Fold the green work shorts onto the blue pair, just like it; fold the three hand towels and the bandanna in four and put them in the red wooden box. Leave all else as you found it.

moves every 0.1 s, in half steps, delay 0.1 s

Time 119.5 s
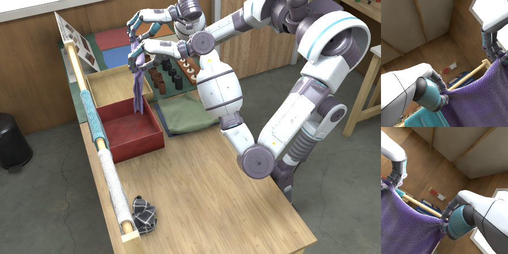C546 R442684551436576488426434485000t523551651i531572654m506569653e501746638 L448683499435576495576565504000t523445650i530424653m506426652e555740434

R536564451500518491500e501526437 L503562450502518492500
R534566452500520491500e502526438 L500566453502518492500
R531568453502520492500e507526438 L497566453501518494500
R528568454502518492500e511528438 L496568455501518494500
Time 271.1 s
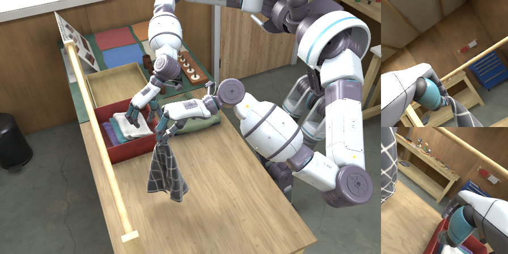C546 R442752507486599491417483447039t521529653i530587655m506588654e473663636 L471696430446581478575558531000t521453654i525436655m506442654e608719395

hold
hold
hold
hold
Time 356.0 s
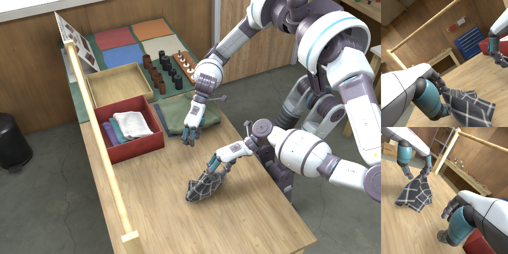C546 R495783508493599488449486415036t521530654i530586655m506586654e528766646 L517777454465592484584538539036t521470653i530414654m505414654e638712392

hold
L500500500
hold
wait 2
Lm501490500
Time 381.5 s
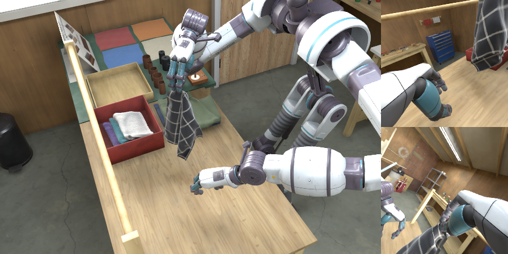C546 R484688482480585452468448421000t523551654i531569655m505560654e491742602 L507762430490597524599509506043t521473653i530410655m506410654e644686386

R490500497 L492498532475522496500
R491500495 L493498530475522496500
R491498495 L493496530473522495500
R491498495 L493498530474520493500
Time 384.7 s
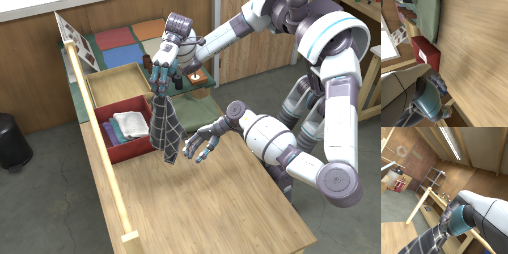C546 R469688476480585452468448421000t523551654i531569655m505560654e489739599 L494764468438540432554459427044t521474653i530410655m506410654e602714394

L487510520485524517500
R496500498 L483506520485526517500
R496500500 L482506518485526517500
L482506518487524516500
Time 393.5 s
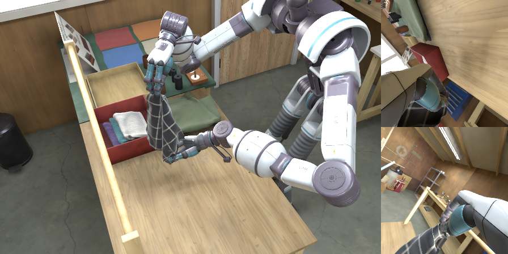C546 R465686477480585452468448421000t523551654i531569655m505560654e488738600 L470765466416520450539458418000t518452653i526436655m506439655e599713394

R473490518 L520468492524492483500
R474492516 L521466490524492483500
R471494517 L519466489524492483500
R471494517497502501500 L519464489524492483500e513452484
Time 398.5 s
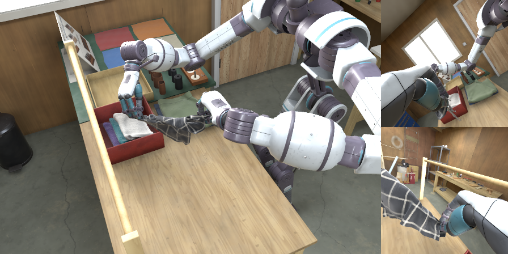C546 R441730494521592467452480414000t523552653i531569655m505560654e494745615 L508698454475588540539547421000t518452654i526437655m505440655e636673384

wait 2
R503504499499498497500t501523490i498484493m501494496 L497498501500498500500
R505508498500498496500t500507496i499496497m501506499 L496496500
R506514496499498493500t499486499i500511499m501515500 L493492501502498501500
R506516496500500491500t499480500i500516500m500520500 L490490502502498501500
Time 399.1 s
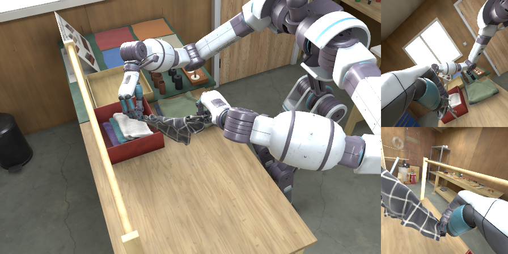C546 R442731494524591467453481414000t522552652i530570654m506564654e494746615 L507697454475588540539547421000t518452654i526437655m505440655e635673384

R508518497498500490500t499477501i500516501m500515500 L488490501502496501500
R509518496498500490500t500488501i500508501m500512501 L488488501502496501500
R511520497499498488500i500502500 L488488501502496501500
R508518497499498488500 L490490502e491492500
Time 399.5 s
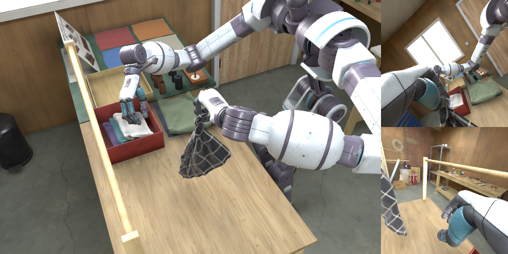C546 R444735493530589466452484414036t521530653i530586655m506584654e496748614 L505695455473588540541548422000t518453654i526437655m505440655e634673384

R507518499498498490500m500501500 L490490502502498501500
R507518499498500490500 L490490502504496502500
R509520500499500488500 L490490502
R507518499499500488500 L491490500503496499500
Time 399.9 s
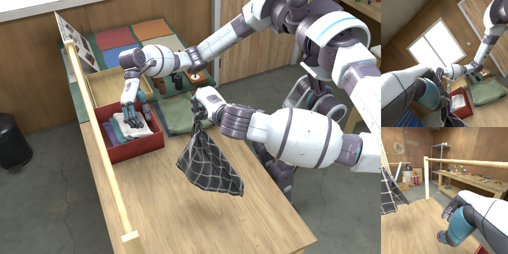C546 R446738493537587466451487414037t522529653i530586654m506586655e498750614 L503693455472587541542550424000t518453654i526437655m505440655e633672384

R507518499497498487500 L491490500503498499500
R506518501498498486500 L491492500504498500500
R506520501498500486500 L493492501504498500500
R506516501498500486500 L494492499503496499500
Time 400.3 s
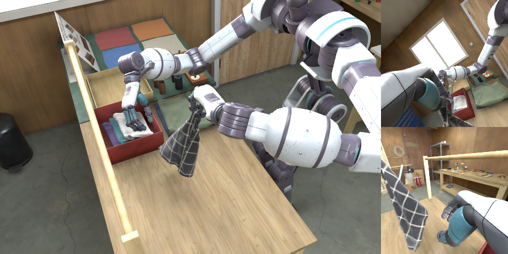C546 R447742493544583466451490413037t522529653i530586654m506586655e499751613 L501691455472586542543551426000t518453654i526437655m505440655e632672384

R506516501497500487500 L496492500503496499500
R504514502497500489500 L496494500503498499500
R504514502498500490500 L496496500503498499500
R502508501 L496496500
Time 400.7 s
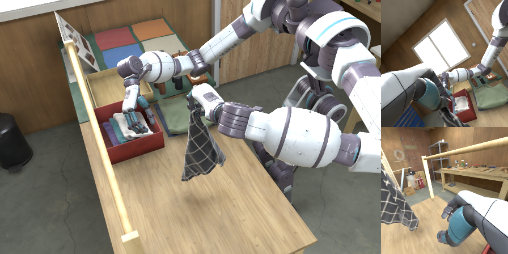C546 R449745493552578464450493414037t522529653i530586654m506586655e501753613 L500690455471585544545552428000t518453654i526437655m505440655e631672384

hold
R500502500
hold
hold
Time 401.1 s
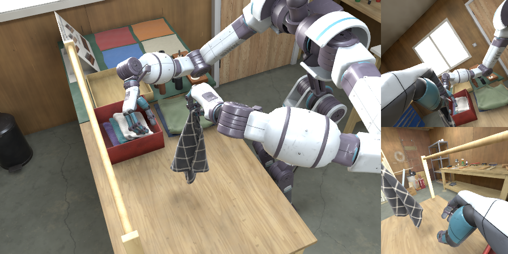C546 R449746493553577464450494414037t522529653i530586654m506586655e501753613 L500689455471585544546553428000t518453654i526437655m505440655e631672384

hold
hold
hold
hold
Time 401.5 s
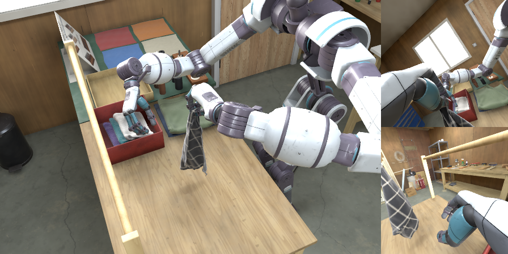C546 R449746493553577464450494414037t522529653i530586654m506586655e501753613 L500689455471585544546553428000t518453654i526437655m505440655e631672384

hold
hold
hold
hold
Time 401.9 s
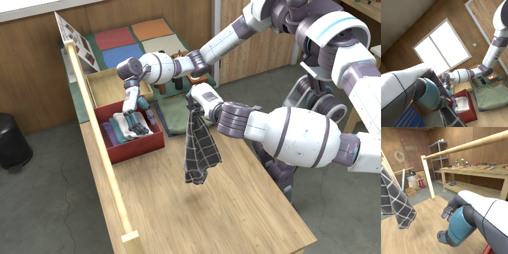C546 R449746493553577464450494414037t522529653i530586654m506586655e501753613 L500689455471585544546553428000t518453654i526437655m505440655e631672384

hold
hold
hold
hold
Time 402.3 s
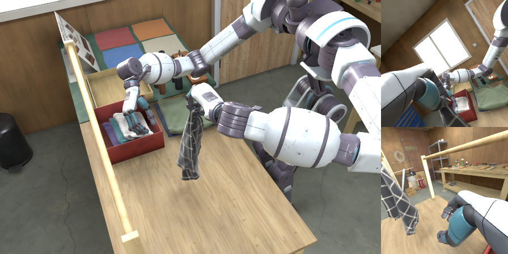C546 R449746493553577464450494414037t522529653i530586654m506586655e501753613 L500689455471585544546553428000t518453654i526437655m505440655e631672384

hold
hold
hold
hold
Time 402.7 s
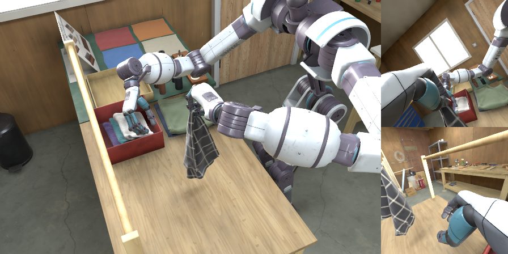C546 R449746493553577464450494414037t522529653i530586654m506586655e501753613 L500689455471585544546553428000t518453654i526437655m505440655e631672384

hold
hold
hold
hold
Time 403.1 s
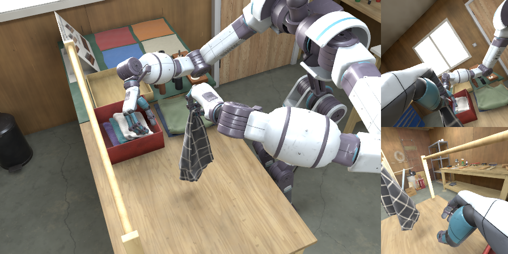C546 R449746493553577464450494414037t522529653i530586654m506586655e501753613 L500689455471585544546553428000t518453654i526437655m505440655e631672384

hold
hold
hold
hold
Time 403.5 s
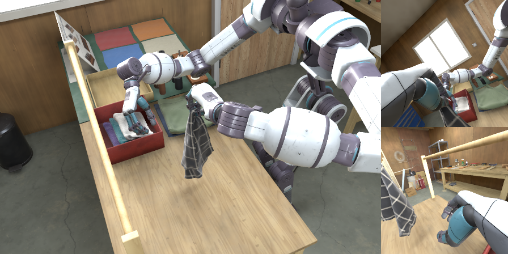C546 R449746493553577464450494414037t522529653i530586654m506586655e501753613 L500689455471585544546553428000t518453654i526437655m505440655e631672384

hold
hold
hold
hold
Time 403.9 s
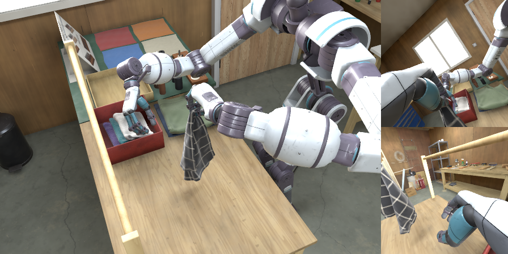C546 R449746493553577464450494414037t522529653i530586654m506586655e501753613 L500689455471585544546553428000t518453654i526437655m505440655e631672384

hold
hold
hold
hold
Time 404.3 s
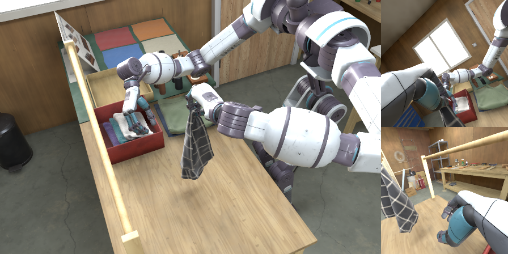C546 R449746493553577464450494414037t522529653i530586654m506586655e501753613 L500689455471585544546553428000t518453654i526437655m505440655e631672384

hold
hold
hold
hold
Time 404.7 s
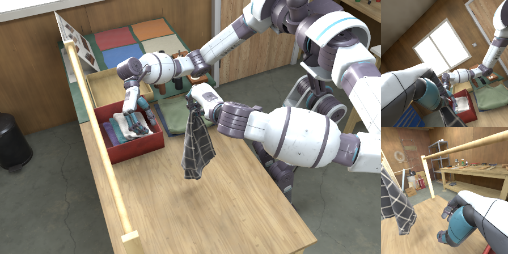C546 R449746493553577464450494414037t522529653i530586654m506586655e501753613 L500689455471585544546553428000t518453654i526437655m505440655e631672384

hold
hold
hold
hold
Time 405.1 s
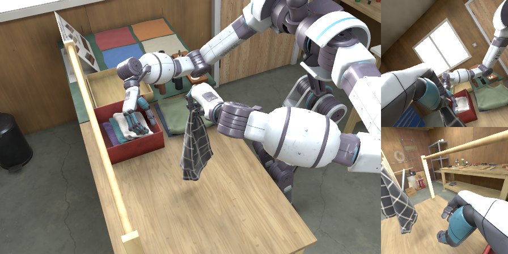C546 R449746493553577464450494414037t522529653i530586654m506586655e501753613 L500689455471585544546553428000t518453654i526437655m505440655e631672384

hold
hold
hold
hold
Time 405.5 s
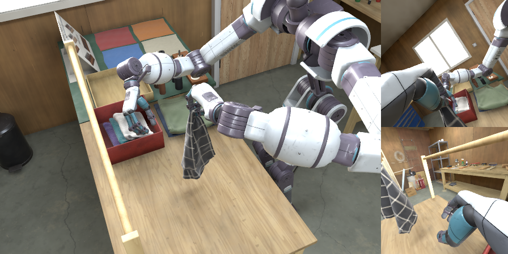C546 R449746493553577464450494414037t522529653i530586654m506586655e501753613 L500689455471585544546553428000t518453654i526437655m505440655e631672384

hold
hold
hold
hold
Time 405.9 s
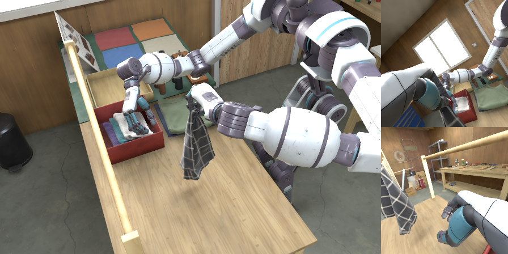C546 R449746493553577464450494414037t522529653i530586654m506586655e501753613 L500689455471585544546553428000t518453654i526437655m505440655e631672384

hold
hold
hold
hold
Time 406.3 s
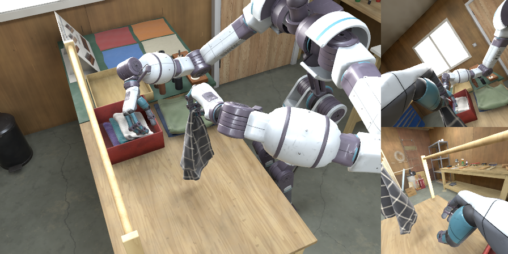C546 R449746493553577464450494414037t522529653i530586654m506586655e501753613 L500689455471585544546553428000t518453654i526437655m505440655e631672384

hold
hold
hold
hold
hold
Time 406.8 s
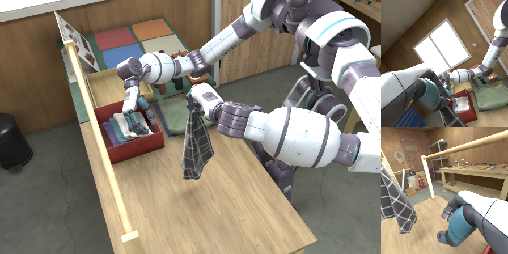C546 R449746493553577464450494414037t522529653i530586654m506586655e501753613 L500689455471585544546553428000t518453654i526437655m505440655e631672384

hold
hold
hold
hold
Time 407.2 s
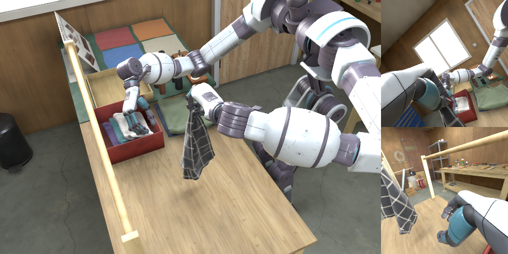C546 R449746493553577464450494414037t522529653i530586654m506586655e501753613 L500689455471585544546553428000t518453654i526437655m505440655e631672384

hold
R506498501499504497500 L496500498500496500500
R511496501497508496500 L496500495500492500500
R518496500495514493500 L492500494500486500500
R523496498495516493500 L490500493500482500500
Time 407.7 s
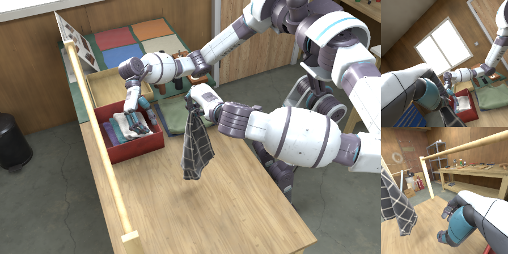C546 R451745493553575460445494416037t522529653i530586654m506586655e503755614 L498689454469585542549552431000t518453654i526437655m505440655e632672384

R526496498495518493500 L490500493500480500500
R526494498495518493500 L489500490500480500500
R525494495493520492500 L489500490500480500500
R525496495493518492500 L488500492500480500500
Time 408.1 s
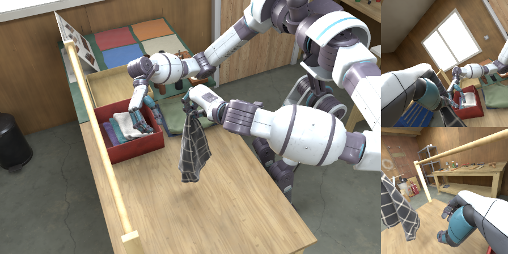C546 R456744492551570451435494424037t522529653i530586654m506586655e509761617 L496689452464585538559552438000t518453654i526437655m505440654e635671384

R524496492493518492500 L488500492500480500500
R524496492493518492500 L488500492500480500500
R524496492493520492500 L488500492500480500500
R524496492495520493500 L488500492500480500500
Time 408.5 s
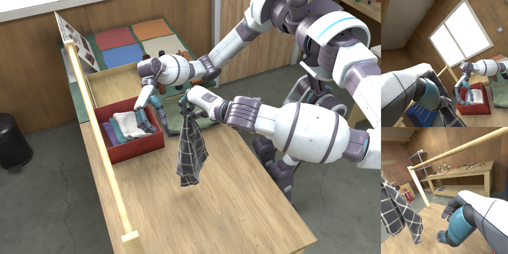C546 R461742491548565441425495434037t522529653i530586654m506586655e516766618 L493689450459585533567552447000t518453654i526437655m505440654e638671384

R524498492495518493500 L488500492500480500500
R525496490495518493500 L490500493498480499500
R523498490493518492500 L491500491498480499500
R523498490493518492500 L489498490500480500500
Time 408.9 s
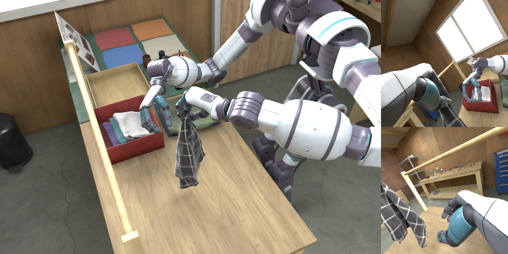C546 R466741488543560432417497445037t522529653i530586654m506586655e523771618 L491689448456586527574552457000t518453654i526437655m505440654e639670384

R522500489494518495500 L488500492500480500500
R523498487494518495500 L488500492500478500500
R522498484493518496500 L490500493499478502500
R523498485495516497500 L490500493499478502500
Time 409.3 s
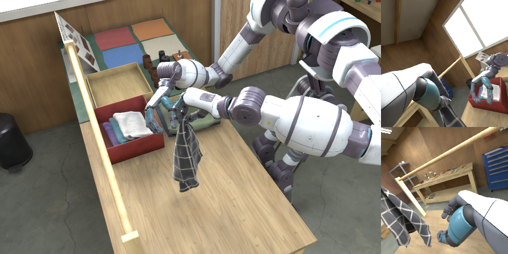C546 R470741486536555425410498456037t522529653i530586654m506586655e532776615 L489690446452586520579552468000t518453654i526437655m505440654e639669384

R523498485495516497500 L488498492500478500500e496492500
R522498484493516496500 L488498492500478500500e494490499
R521500481492518498500e541522481 L488500492498480499500
R523502481494518499500e534518486 L490504493498480499500
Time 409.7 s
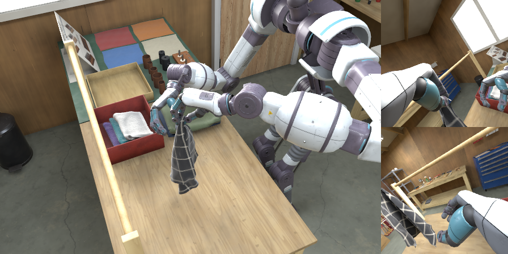C546 R474741482528551419406498467037t522529653i530586654m506586655e540781611 L486690444450586513583551480000t518452654i526437655m505440654e638668384

R522494480494516499500e531510489 L488496492499478502500
R522500480493516496500e532512485 L489500495500478500500
R523502478493516496500e533514483 L488500494500478500500
R522500480495518497500e534514482 L488500492500478500500
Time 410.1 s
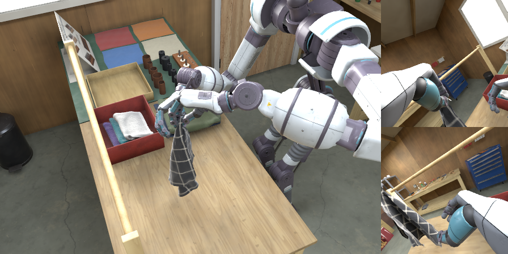C546 R478740478519547414402499478037t522529653i530586654m506586655e547784608 L484689442449586506585551492000t518452654i526436655m505440654e635668384

R523498478494518499500e528510485 L488500492499478502500
R523498478492516498500e522508489 L490498493499478502500
R521500477494514499500e520508488 L489500495498480499500
R515500479495514497500e520506483 L489500495498482499500
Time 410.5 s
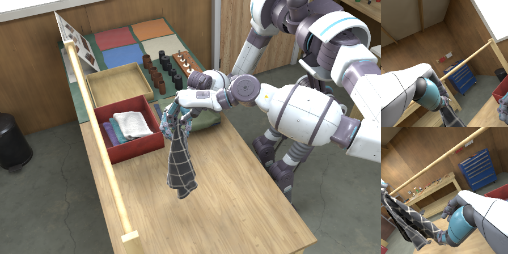C546 R482739473509543410401499489037t522529653i530586654m506586655e552786605 L482689440448585498585552505000t518452654i526436655m505440654e631668384

R514500482495512497500e516504486 L491500495500486500500
R511502488496508498500e508502493 L496500495500490500500
hold
hold
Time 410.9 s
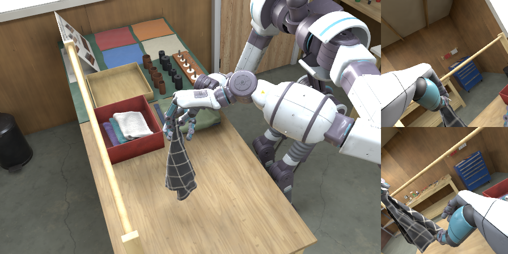C546 R484739471504540409400500495037t522529653i530586654m506586655e554786604 L481689439449586494585552511000t518452654i526436655m505440654e628668384

hold
R500500500
hold
hold
hold
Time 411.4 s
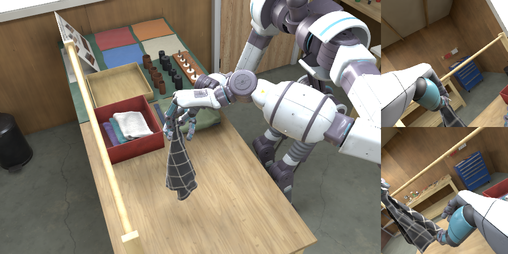C546 R484739471504540409400500495037t522529653i530586654m506586655e554786604 L481689439449586494585552511000t518452654i526436655m505440654e628668384

hold
hold
hold
hold
R501502494e494498504
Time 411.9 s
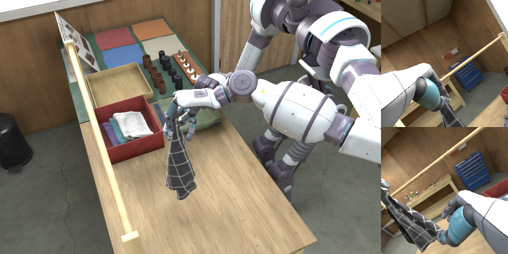C546 R484739471504540409400500495037t522529653i530586654m506586655e554786604 L481689439449586494585552511000t518452654i526436655m505440654e628668384

R505506487e486496506
R509510478e475492510
R509512473e468490510
R511510470e463486510
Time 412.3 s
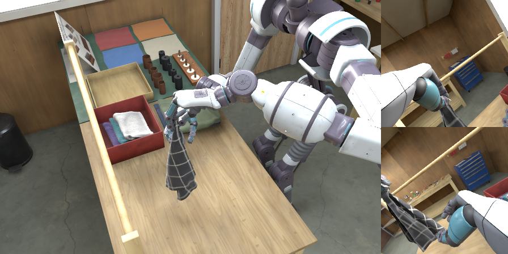C546 R485741467504540409400500495037t522529653i530586654m506586655e549785605 L481689439449586494585552511000t518452654i526436655m505440654e628668384

R511512470e461486509
R511512470e460484509
R510514471e461484507
R510512471e462484503
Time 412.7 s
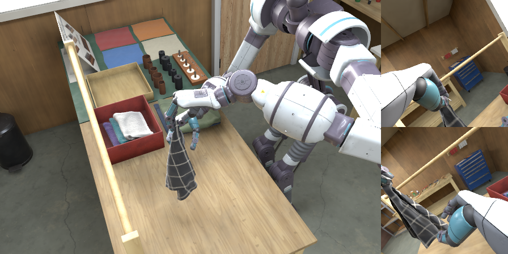C546 R488743461504540409400500496037t522529653i530586654m506586655e542782606 L481689439449586494585552511000t518452654i526436655m505440654e628668384

R508514471e477492493
R505514469e494498481
R505514469500500500500e504502475 L500500500
R502512470e505502473
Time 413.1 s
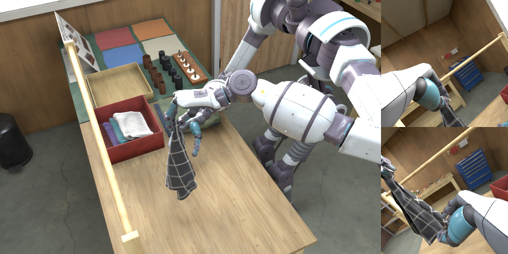C546 R489746455504540409400500495037t522529653i530586654m506586655e539781603 L481689439449586494585552511000t518452654i526436655m505440654e628668384

R499514470e505502473
R497510471e504500475
R498512474e502500479
R498508481
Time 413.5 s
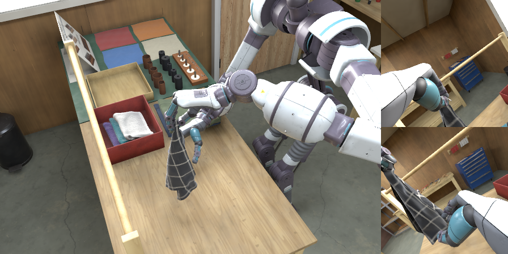C546 R489749449504540409400500495037t522529653i530586654m506586655e540781599 L481689439449586494585552511000t518452654i526436655m505440654e628668384

R498506486
hold
R499502497
hold
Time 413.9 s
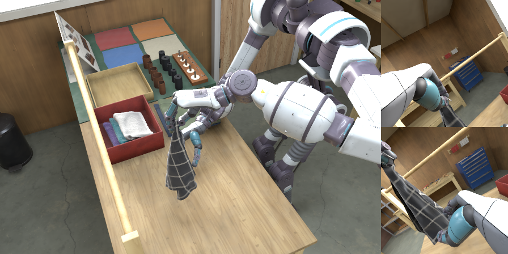C546 R489750447504540409400500496037t522529653i530586654m506586655e540781597 L481689439449586494585552511000t518452654i526436655m505440654e628668384

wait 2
Rt500504500i500497500m500496500
Rt500506500i500496500m500495500
Ri500496500m500495500
Rt500505500i500496500m500494500
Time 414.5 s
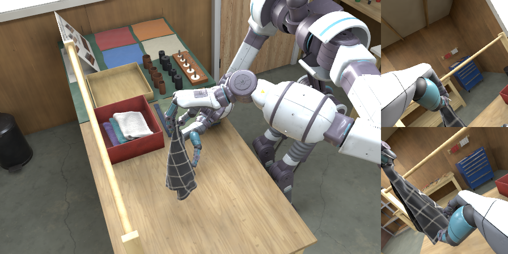C546 R489750447504540409400500496029t522534653i530583654m506582655e540781597 L481689439449586494585552511000t518452654i526436655m505440654e628668384

Rt500505500i500496500m500494500
Rt500505500i500496500m500494500
Rt500505500i500496500m500494500
Rt499505500i500496500m500494500
